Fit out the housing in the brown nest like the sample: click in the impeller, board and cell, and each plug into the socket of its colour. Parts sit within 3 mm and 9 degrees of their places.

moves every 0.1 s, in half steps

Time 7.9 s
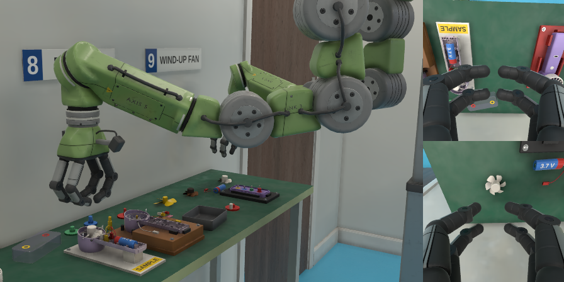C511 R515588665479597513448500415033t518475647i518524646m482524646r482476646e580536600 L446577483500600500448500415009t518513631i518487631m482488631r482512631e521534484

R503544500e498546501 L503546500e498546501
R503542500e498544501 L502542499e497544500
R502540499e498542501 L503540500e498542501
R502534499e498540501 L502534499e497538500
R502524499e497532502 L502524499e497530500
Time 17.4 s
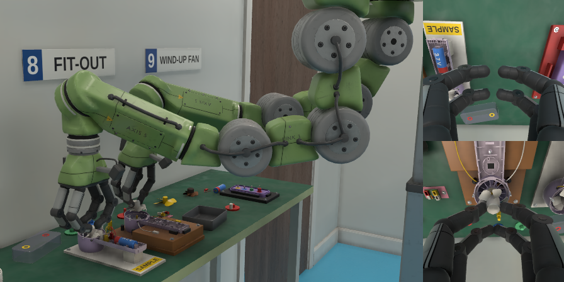C511 R457592546479597513448500415015t518485647i518515646m482506643r482494643e545542555 L446588482500600500448500415009t518513631i518487631m482488631r482512631e520547484

R506504501
R507510502m500491496r500509496
R507514502
R506514501t500514494i500480491m500490495r500510495
R503514500
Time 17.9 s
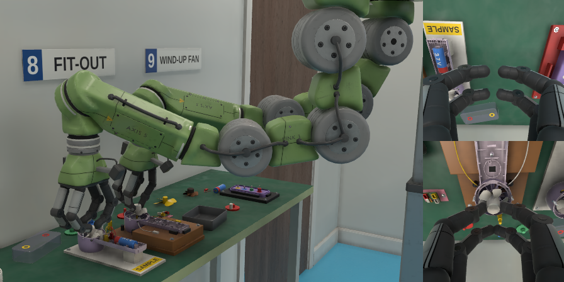C511 R458595546479597513448500415014t518485646i518515646m482506643r482494643e546543555 L446588482500600500448500415009t518513631i518487631m482488631r482512631e520547484

R503512500
R503512500i500481492m500491496r500509496
R503516500
R503518500
R504526502
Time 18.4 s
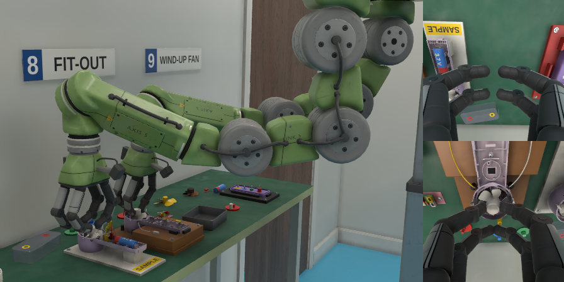C511 R458597546479597512448500415014t518485646i518515646m482506643r482494643e546544555 L447588482500600500448500415009t518513631i518487631m482488631r482512631e520547484

R504534502t500516493i500479491m500489494r500511494
R504542502t500518492i500476489m500486492r500514492
R507546502t500522490i500471486m500480489r500520489
R507548502t501528486i500465480m500474483r500526483
Rt501534480i500457471m500466475r500533475
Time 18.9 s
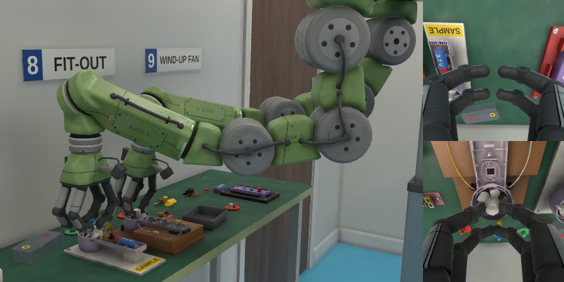C511 R458598546478597512448499415014t517484646i518514644m482505642r482495642e546544555 L447588482500600500448500415009t518513631i518487631m482488631r482512631e520547484

R505544504i500458472m500467476r500532476
R505524504t501532482i500460474m500470478r500530478
R507504502t501532482i500459474m500469478r500531478
R507500502t501533481i500458472m500468476r500532476
Ri500457471r500533476
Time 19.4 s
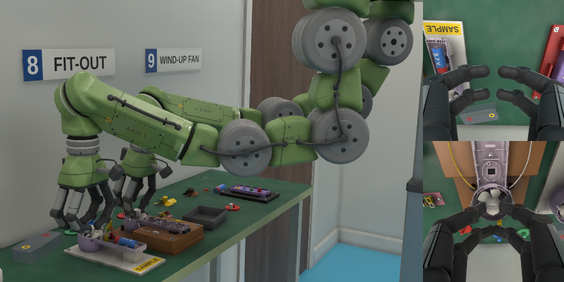C511 R458598546480597512448500415013t518485645i518514645m482504642r482495642e546545555 L446589482500600500448500415009t518513631i518487631m482488631r482512631e520548484

Rt501534480i500456470m500467475r500534475
hold
Rt500532481i500458471m500468476r500532476
Rt500525488i500466481m500475484r500525484
Rt500509497i500487496m500491496r500509496
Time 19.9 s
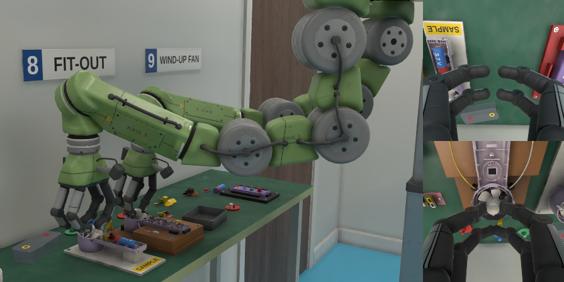C511 R458597546479597512448500415013t518485646i518514645m482505642r482495642e546545555 L446588482500600500448500415009t518513631i518487631m482488631r482512631e520547484

Rt500499500i500500501m500500501r500500501
Ri500501500m500501500r500499500
Rt500499499i500502499m500501499r500499499
Rt500499499i500502500m500501499r500499499
Rt500496499i500505500m500506500r500494500
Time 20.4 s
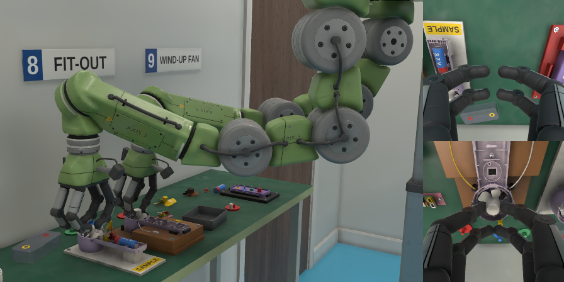C511 R458598546479597513448500415018t518483646i518517645m482507643r482493643e546545555 L446588482500600500448500415009t518513631i518487631m482488631r482512631e520547484

Rt501494500i500507501m500511502r500489502
Rt501496501i500508502m500512503r500489503
Ri500509503m500509503r500491503
R503498500t500497502i500510503m500506502r500494502
R503492500t500496502i500511503
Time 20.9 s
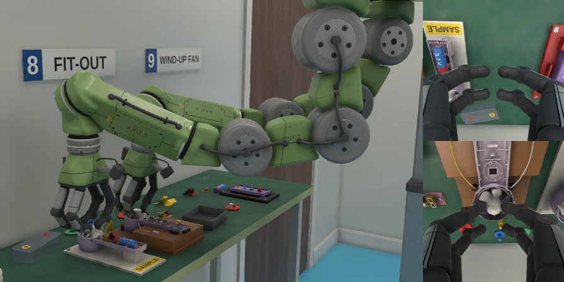C511 R458597546479597512448500415023t519481646i518520646m482520646r482480646e546545555 L446588482500600500448500415009t518513631i518487631m482488631r482512631e520547484

R503488500t500495502
R503488500t500495502i500510502
Rt500494501
R503496500
Rt500494501
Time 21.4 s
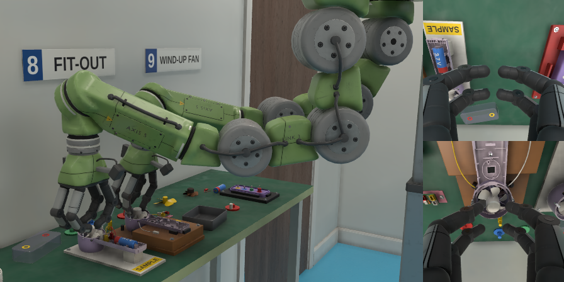C511 R458596546479597513448500415030t518479646i518525647m482521646r482479646e546544555 L446588482500600500448500415009t518513631i518487631m482488631r482512631e520547484

Rt500494502
R506496501t500499501i500500501m500498500r500502500
R506484501t500503500i500495499m500496500r500504500
R509472506499500498500t500504500i500494499
R523464528492500486500i500493499
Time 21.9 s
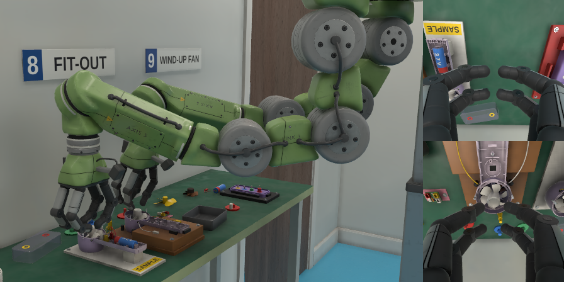C511 R459592546480597512448500415024t518482647i518521647m482518646r482482646e546543555 L446588482500600500448500415009t518513631i518487631m482488631r482512631e521547484

R542470553484500472500t500509497i500486496m500488496r500513496
R557480577476500461500t500525487i500464481m500465481r500535481
R567492587471500454500t500499501i500500501m500501501r500498501
R565504584472500456500t500491503
R556516573477500462500
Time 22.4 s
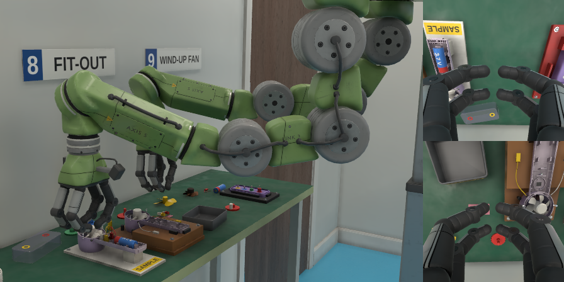C511 R472589563511599493448499415008t518487645i518511645m482511645r482489645e543535569 L446588483500600500448500415009t518513631i518487631m482488631r482512631e520547484

R541532549487500475500i500507502m500507502
R525542527494500489500
R514544512499500496500
R509534508
R506518505
